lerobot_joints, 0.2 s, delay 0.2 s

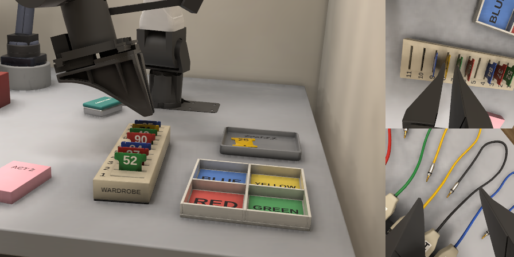R joints -31 -27 141 43 62 96, 319 -318 854, 53 23 -81, 76 -56 34, 75. L joints 13 3 118 59 107 -71, 336 330 814, 7 29 -95, 99 9 10, 13. Camera 949 472 984, -95 -13 -30, -15 99 4
{"right_j1.pos": -31.3, "right_j2.pos": -26.9, "right_j3.pos": 141.1, "right_j4.pos": 43.3, "right_j5.pos": 61.8, "right_j6.pos": 95.7, "right_grip.pos": 100, "left_j1.pos": 12.9, "left_j2.pos": 3.2, "left_j3.pos": 118.0, "left_j4.pos": 58.6, "left_j5.pos": 107.5, "left_j6.pos": -71.2, "left_grip.pos": 18}

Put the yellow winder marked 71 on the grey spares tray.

{"right_j1.pos": -31.3, "right_j2.pos": -26.9, "right_j3.pos": 141.1, "right_j4.pos": 43.3, "right_j5.pos": 61.8, "right_j6.pos": 95.7, "right_grip.pos": 100, "left_j1.pos": 13.9, "left_j2.pos": 6.1, "left_j3.pos": 116.4, "left_j4.pos": 59.8, "left_j5.pos": 107.3, "left_j6.pos": -70.4, "left_grip.pos": 18}
